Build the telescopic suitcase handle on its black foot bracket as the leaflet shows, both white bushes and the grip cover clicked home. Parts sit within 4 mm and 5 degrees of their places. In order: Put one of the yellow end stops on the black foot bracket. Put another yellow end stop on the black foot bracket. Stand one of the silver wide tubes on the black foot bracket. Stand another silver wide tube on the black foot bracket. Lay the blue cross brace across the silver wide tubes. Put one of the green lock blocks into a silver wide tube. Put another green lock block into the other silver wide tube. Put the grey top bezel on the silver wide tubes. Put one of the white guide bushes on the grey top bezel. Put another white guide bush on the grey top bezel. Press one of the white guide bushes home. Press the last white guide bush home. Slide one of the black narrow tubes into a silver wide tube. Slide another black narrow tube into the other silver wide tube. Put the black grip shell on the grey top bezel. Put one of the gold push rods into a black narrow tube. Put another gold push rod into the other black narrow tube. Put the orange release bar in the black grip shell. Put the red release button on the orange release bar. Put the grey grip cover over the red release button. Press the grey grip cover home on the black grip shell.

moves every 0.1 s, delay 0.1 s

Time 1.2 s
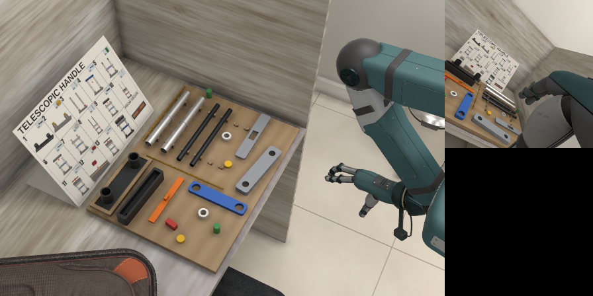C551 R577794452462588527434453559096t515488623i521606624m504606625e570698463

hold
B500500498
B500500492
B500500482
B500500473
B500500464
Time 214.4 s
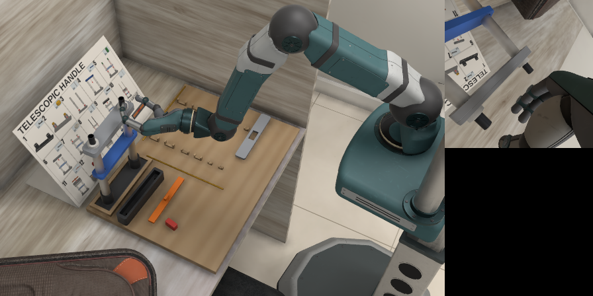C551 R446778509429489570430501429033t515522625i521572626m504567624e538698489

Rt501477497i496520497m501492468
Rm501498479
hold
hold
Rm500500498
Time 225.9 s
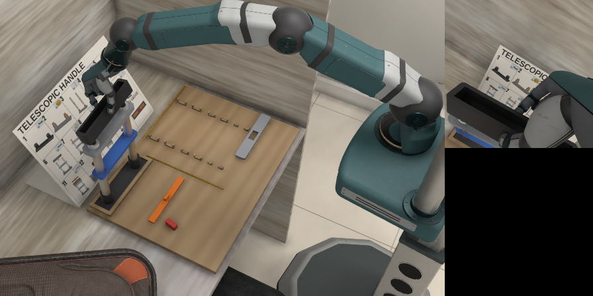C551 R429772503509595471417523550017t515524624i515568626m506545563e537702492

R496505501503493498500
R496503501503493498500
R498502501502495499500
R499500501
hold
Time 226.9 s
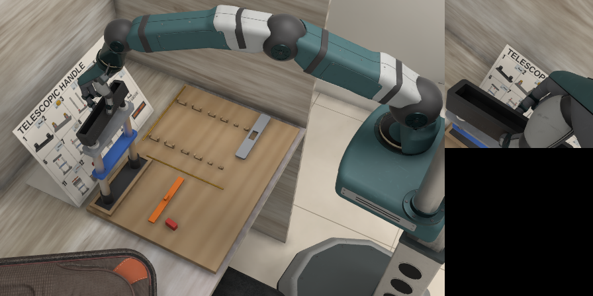C551 R428774503514596476413523543017t515524624i515568626m506545563e534707492

R502502501499501500500
R502500500499502501500
R503501500500501502500
R502501501501500504500
R502501501502499506500
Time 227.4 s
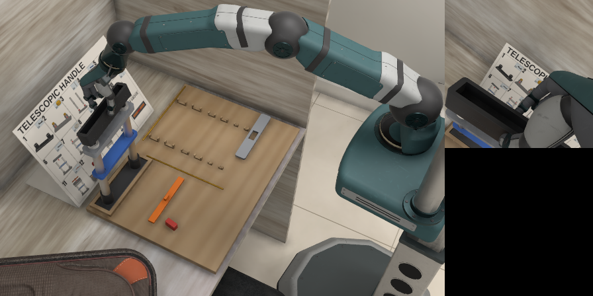C551 R429776503513596476413522544017t515524624i515568626m506545563e535705492

R502501500502499508500
R503501500502499510500
R503501500502500510500
R502500500501500508500
R501500500
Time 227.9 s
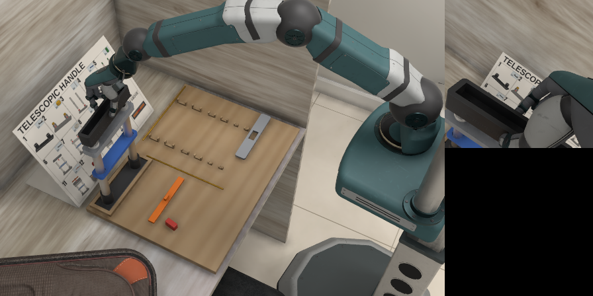C551 R429776503498598479410508543017t515524624i515568626m506545563e540696491

hold
R500501500500500500500
hold
hold
R501500501500500501500
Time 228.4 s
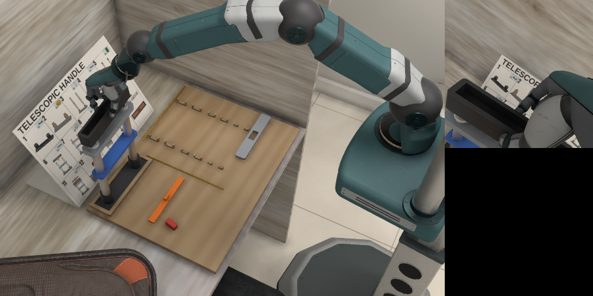C551 R429776503496598479410505543017t515524624i515568626m506545563e541695491

R502500501500500502500
R503501501500501503500
R503501501500501504500
R502501501500501504500
R501501501500501503500t501512498i501488497
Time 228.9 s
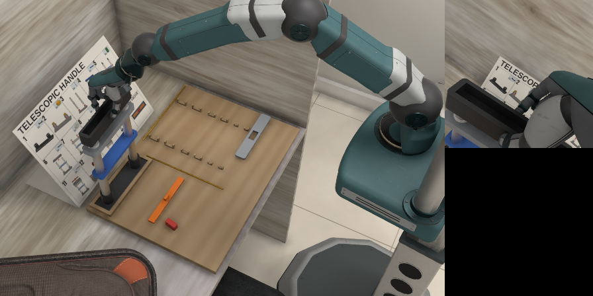C551 R430777503491597480410501544017t515524624i515568626m506545563e543693491

Rt500504499i500496499
Rt500499500i500501500
Rt500497500i500503500
Rt500495500i500505500
Rt500489500i500512500m500499505
Rt500492500i500510500m500498507
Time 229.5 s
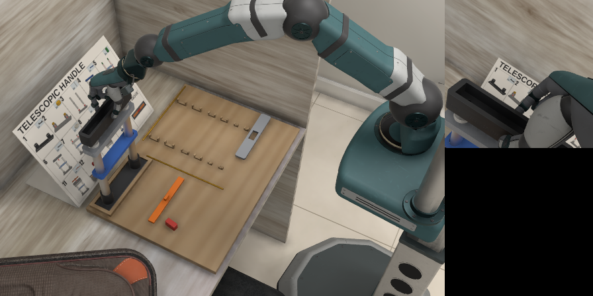C551 R430777504489597479411499545022t515521624i515571626m506545563e543692491

Rt500496500i500506500m500498508
Ri500501500m500500506
Ri500499500m500501504
Rm500501503
hold
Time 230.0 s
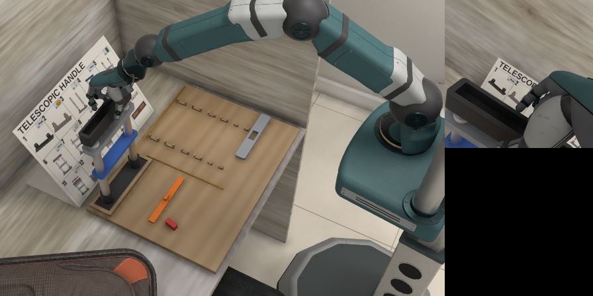C551 R430777504489597479411499545033t515514624i515580626m506543572e543692491

hold
R501497500
R501493500t500505500i500495500
R503486500t500504500
R507481500501499500500t500504500
R518477501502498500500t500505499i500494499
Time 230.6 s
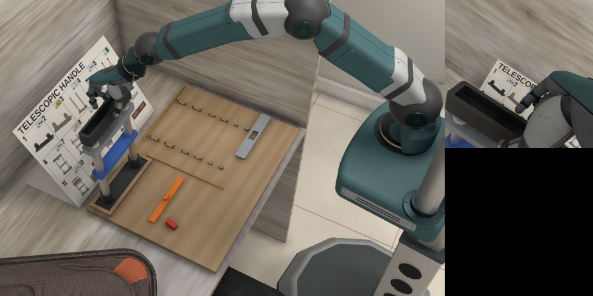C551 R430774504489597479411499545028t515517624i515576626m506544574e544691491

R529476502503497499500t500501500i500499500
R537485504504496497500
R539499505504496496500i500502500
R535519508503496494500
R529534510503497493500
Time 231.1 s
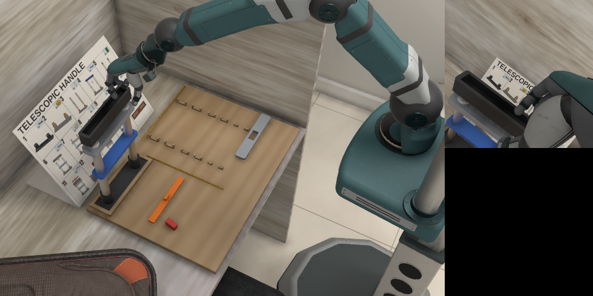C551 R445766505492598484408499540025t515519624i515574626m506544574e556679490

R525546512502497491500
R522551512502497491500
R522553513502497491500
R521553513501497492500
R517553512501497491500
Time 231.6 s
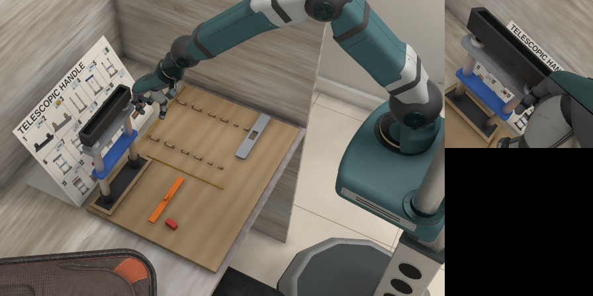C551 R459789511507599488407510535025t515519624i515574625m506544574e553682493

R512555511500497490500
R505557510500497490500
R500558509500496490500
R496558509499496489500
R495558508499496489500
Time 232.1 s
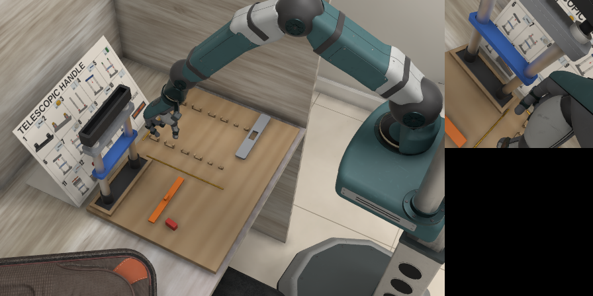C551 R464814515522597490408525531025t515519624i515574625m506544574e541698499

R494553507499496490500
R495545506499497492500
R497532505499498494500
R498520503
R499509501500499499500
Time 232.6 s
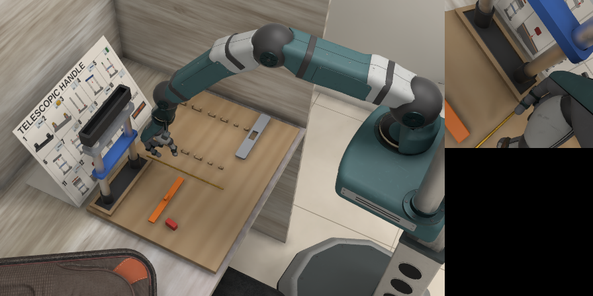C551 R462841519540591489412542524025t515519624i515574625m506544574e531723503

hold
hold
hold
R500505500
R499510499
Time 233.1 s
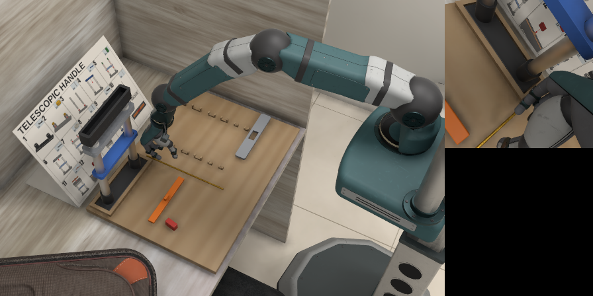C551 R462844519542590490413543523025t515519624i515574625m506544574e530726503

R499515499
R500515500500501501500
R502511503
R504506507500502500500
R505502510500502500500
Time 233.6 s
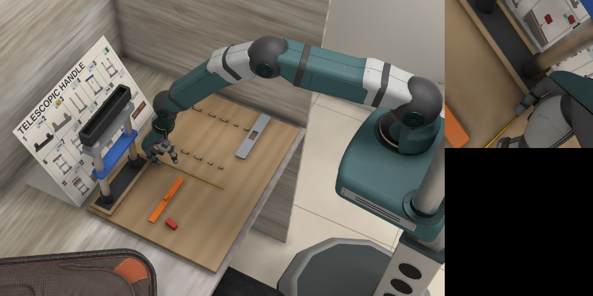C551 R462850520542590489413543524025t515519624i515574625m506544574e529731503

R506500511500502500500
R507500512500502500500
R507500512500503500500
R508500512
R508500511500502500500
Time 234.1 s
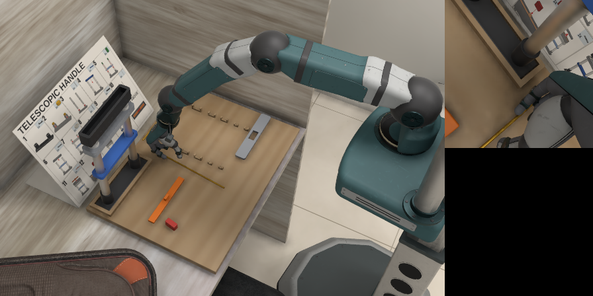C551 R465851525541590487414543528025t515519624i515574625m506544574e531730506

R507500509500502500500
R504500507
R502500504
hold
hold
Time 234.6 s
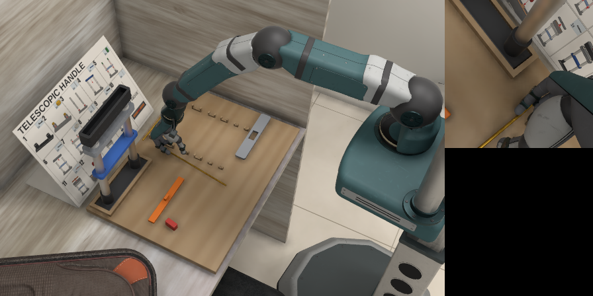C551 R468851529541590487415543530025t515519624i515574625m506544574e532729509

hold
hold
hold
hold
hold
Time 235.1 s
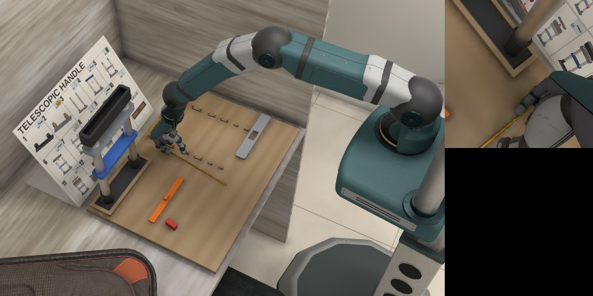C551 R468851529541590487415543530025t515519624i515574625m506544574e532729509

hold
R500497500
R500494499
R500489499
R500486499
R500487500
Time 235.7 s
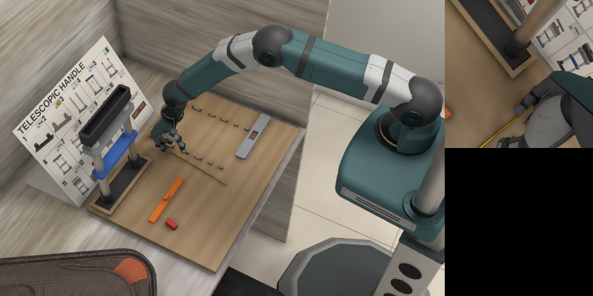C551 R468849528541590487415543529025t515519624i515574625m506544574e532727509

R500492500
R500496500
hold
hold
hold
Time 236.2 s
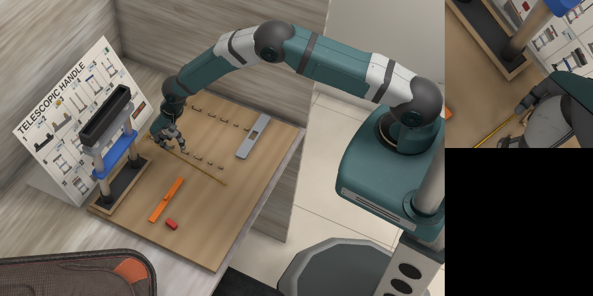C551 R468845528541590487415543529025t515519624i515574625m506544574e532724508

Ri500502500
Rt500493501i500509501
Rt500485501i499520501
Rt500476500i500524500
Rt501479499i501522497
hold
Rt500490498
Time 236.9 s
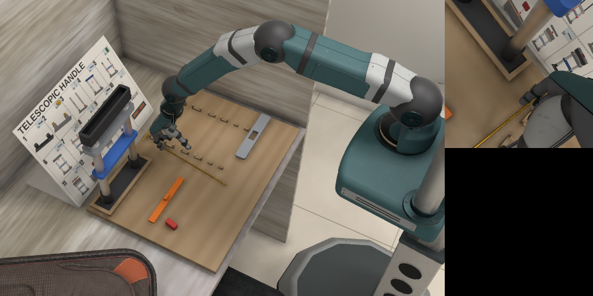C551 R468845528541590487415543529060t515497625i515600625m506544574e532724508

Ri500504499
hold
hold
hold
hold
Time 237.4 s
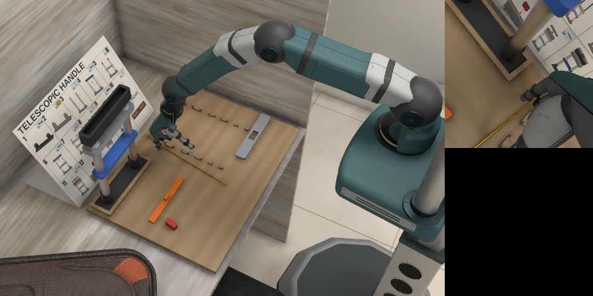C551 R468845528541590486415543529071t515488623i516604624m506544574e532724508

R502500499500500501500t500510501i500494501
R504501498501499503500t500516500i499487501
R507502495503497507500t500515499i500487501
R511503493505496510500t500512494i500492499
R514504491506495512500t500512487i500492490
R516505490507494513500t500511485i500490484
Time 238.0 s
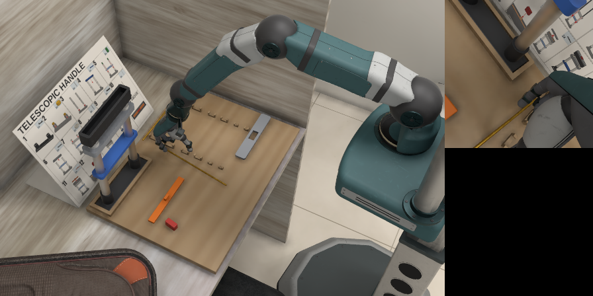C551 R470846527533594491410534528047t516505622i515590626m506544574e533719507

R517505489507494514500t501510488i501490483
R518506489507494514500t500505494i501492490
R516505490507495513500i500497496
R513505492506495511500t500502499i500500499
R509503494505497508500t500505499i500499499m500500499
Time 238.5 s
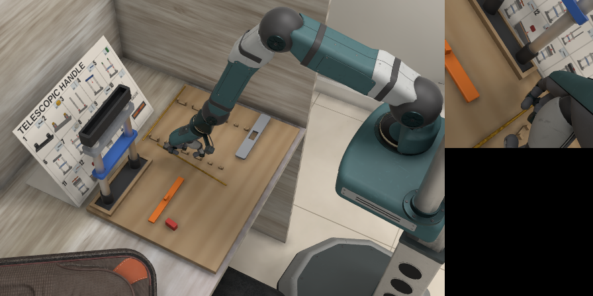C551 R478849522510599506403509521027t516518607i516576608m506544574e535713505

R506502496503498505500t500501500i500498500m499500500
R503501498t501504499i501494499m500500498
Rt501506499i501492498m500500497
Rt500498500i500501500m500500501
hold
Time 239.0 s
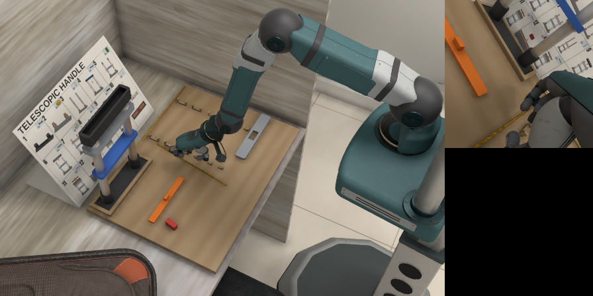C551 R480849521502599511402500518021t516522606i517572607m506544573e535713505

Rt500493501i499507502
R500504501
R500509501t500497500
R500514501i500501500
R500515501
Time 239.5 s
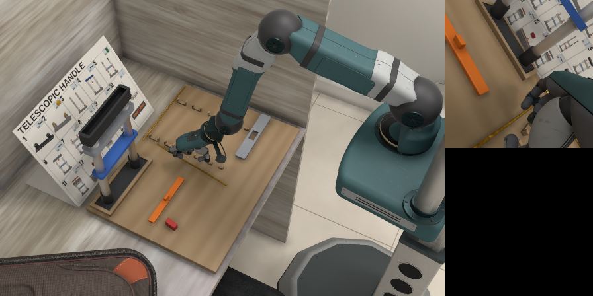C551 R480851521502599511402500518028t517518607i516576608m506544574e534715505

R501514502
R501512502
R500509501
R500506501
hold
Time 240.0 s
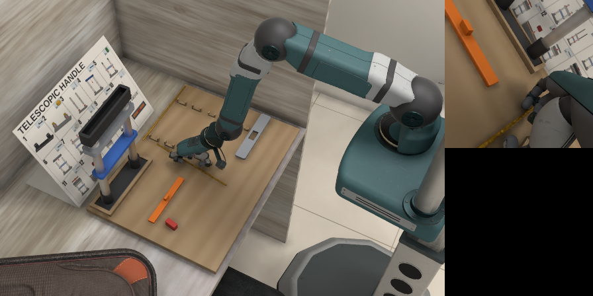C551 R480858521502599511402500518028t516517607i516577608m506544574e532721506

hold
Rt500505500i500495501
hold
R501501500i500495500
Rt501503500i501495500
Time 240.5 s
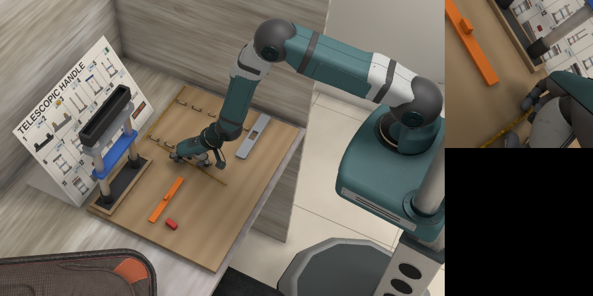C551 R480858522502599511402500518023t516521607i516573608m506544574e532721506

Ri501495500
Ri500495500
Rt500502500i500495500
Rt500503500i500495500
Rt500504500i500495501
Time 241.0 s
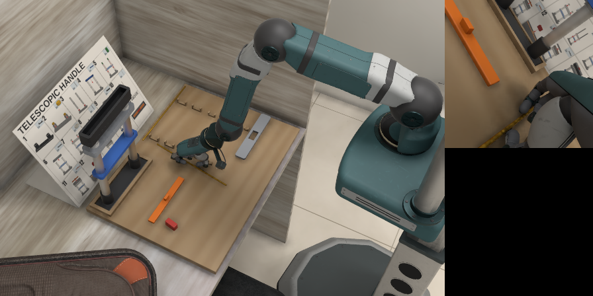C551 R480858522502599511402500518017t517524607i517567607m506544574e532721506

Rt500504500i500495501
Ri501495500
Rt501503500i501495500
Rt500498500i501494500
hold
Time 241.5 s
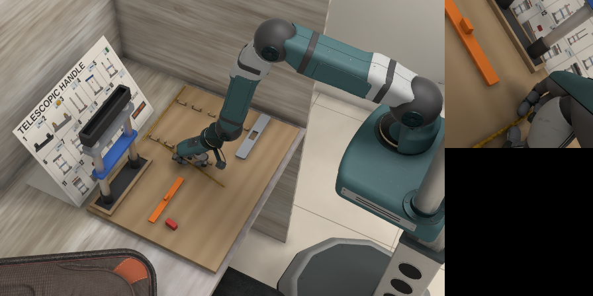C551 R480858522502599511402500518010t517528607i518562608m506543574e532721506

Ri500495500
Ri500495500
Ri500495500
Ri501495500
Ri501494499
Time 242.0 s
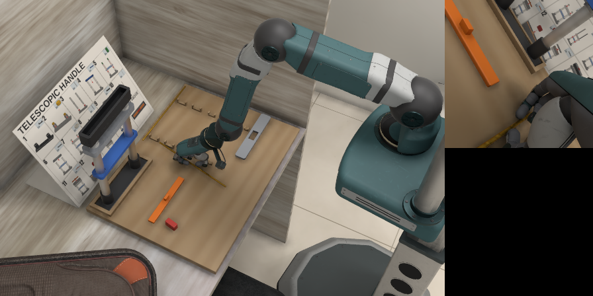C551 R480858521502599511402500518011t516525607i518558608m506543574e532721506

hold
Rt501501499i501494499
Rt501503499i500498499m500500499
Rt501505498i500497498m500500497
Ri500497498
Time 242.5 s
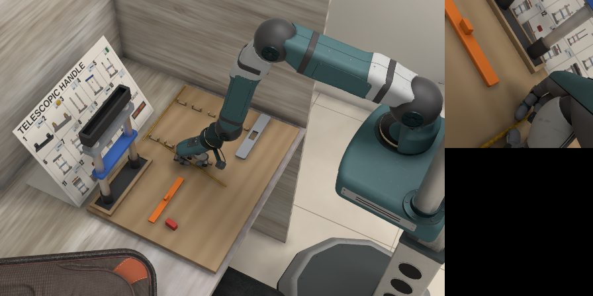C551 R480858521502599511402500518009t516526607i519555608m506544574e532721506

Rt502504498m500500497
Ri501495498m500500497
hold
Rm500500497
hold
Rm500500497
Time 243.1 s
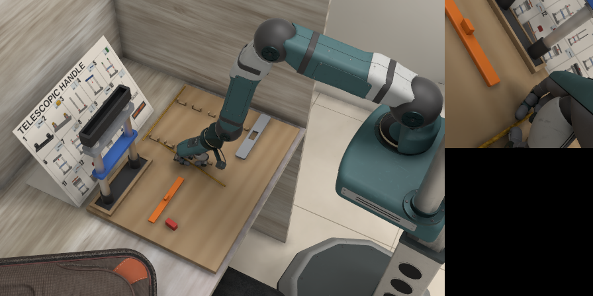C551 R480858521502599511402500518006t515529607i519556608m506544569e532721506

hold
hold
hold
hold
hold
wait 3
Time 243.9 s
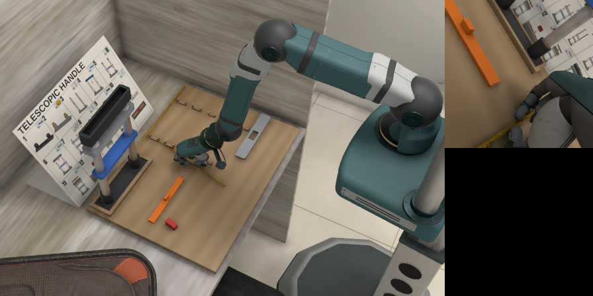C551 R480858521502599511402500518006t515529606i519556608m506544566e532721506

R500501500
R500501499
R498500496500499500500
R497500494500498500500
R495500492500498500500
R495500491500498500500
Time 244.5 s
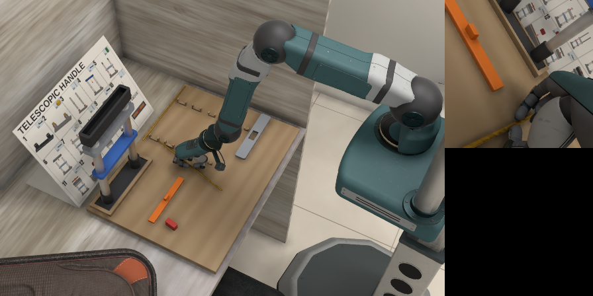C551 R479858519502599511401500516005t516530606i519554608m506544566e532721505

R495500491500498500500t501502499i500496498m500501499
R497500490500498500500
R499500490500498500500
R502500489500498500500t501502500
R503500489500498500500
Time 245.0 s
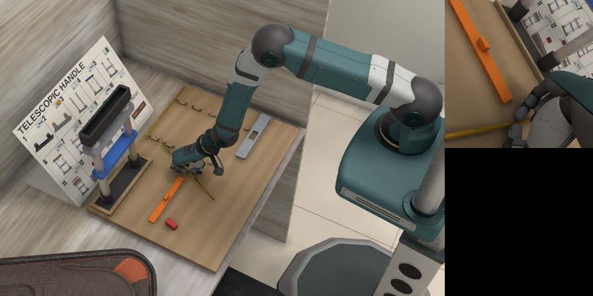C551 R477858515502599511401500513003t517531605i519553607m506544565e531721502

R503500489500498500500
R503500489500498500500t500501500i501496499
R503500490500498500500
R504500490500498500500
R504500489500498500500t500502499i500496498
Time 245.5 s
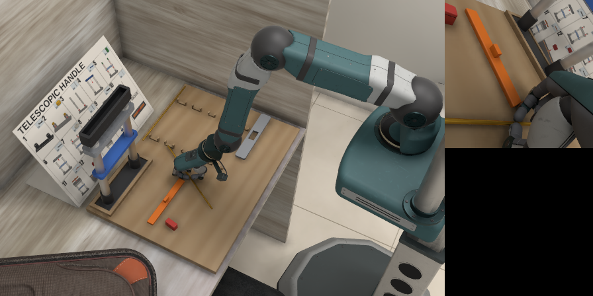C551 R479858509501599511400500509001t517532606i520551608m506545565e530720499

R503500489500498500500
R503500489500498500500
R503500489500498500500t500502500i501496498
R503500489500498500500
R503500489500497500500i501496498
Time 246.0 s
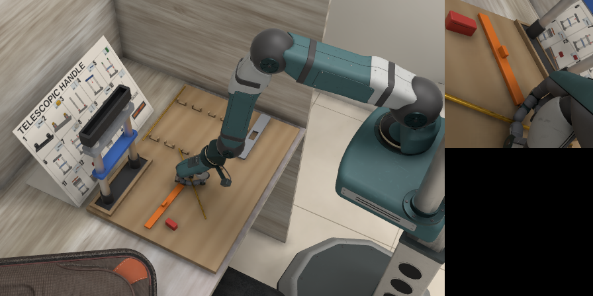C551 R481858503501599511400500505000t517534605i519551608m506544565e530720496

R504500489t500502500
R504500489500498500500i501495497
R503500489500498500500
R503500491500498500500
R502500494
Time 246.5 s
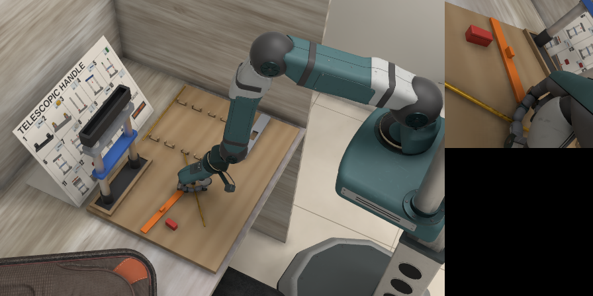C551 R482858498500599511400500501000t517535606i520550608m506545565e530719493

R501500497
hold
hold
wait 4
R500499500
R500497500
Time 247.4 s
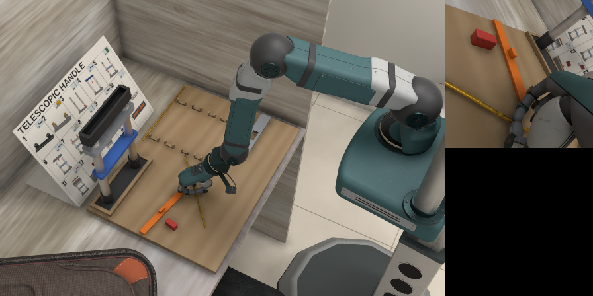C551 R483858496500599511400500500000t517535606i521549608m506545565e529719492

R501492499
R501488499
R500484498
R501482496498501500500
R502482490495504500500
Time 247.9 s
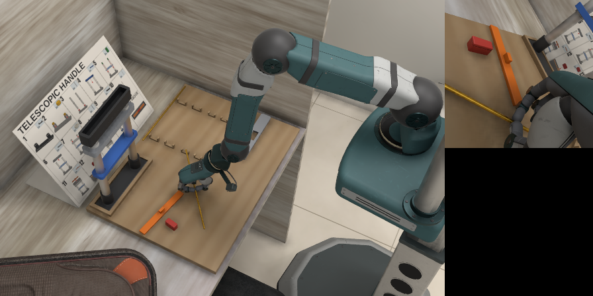C551 R483854496500599511400500500000t517535606i521549608m506545565e531715491

R503485485492508501500
R504491479489510501500
R505495476488512501500
R505501477488511501500
R504506481490509501500
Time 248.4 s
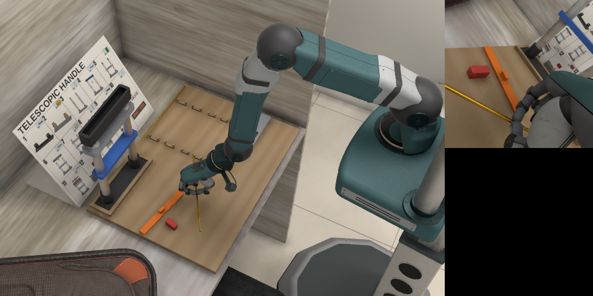C551 R484847487499600496401499514000t517535606i521549608m506545565e533709487

R502513487494506501500
R501517493497503500500
R501518497
R500516499
R500513500
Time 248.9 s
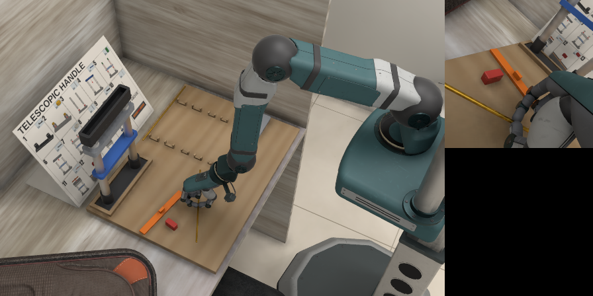C551 R485853481497599487403501524000t517535606i521549608m506545565e530715484

R500509500
R500505500
R500503500t501501499i500497498
R501502500t500501500i500499500
Rt500499500i500501500
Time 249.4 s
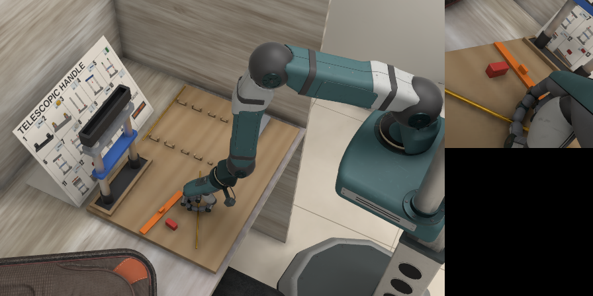C551 R485858481497599487403500523000t517535606i520549608m506545565e529719484

Rt500497500i500503501
Rt500494500i500505500
R500500500t500491500i499515500m500499504
Rt500496500i499515500m500500506
Rt501500500i498510500m500499507
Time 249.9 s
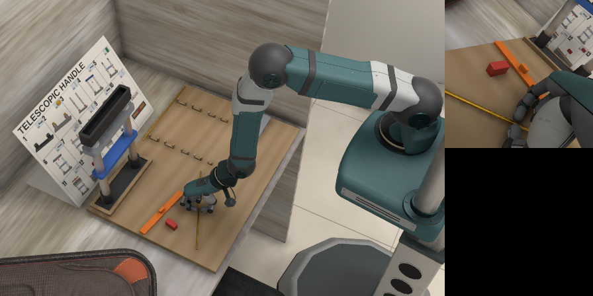C551 R486858481497599487403500523003t517531606i520553608m506545565e529719484

Rt500502500i498503500m500500505
Rt500502500m500500503
Rm500500502
Ri499499500
hold
hold
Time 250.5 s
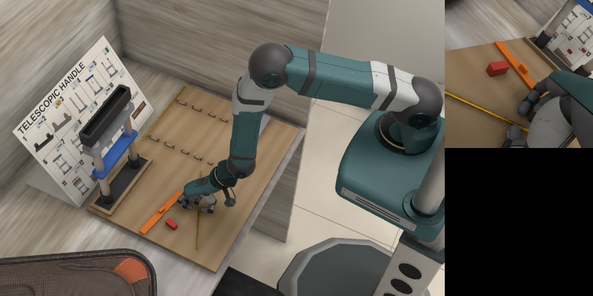C551 R485858481497599487403500523010t518529606i518565608m506543574e529719484

R500497501
R500494502t500499500
R501489505501499500500i500500499
R501486511503498500500
R501486520506496500500
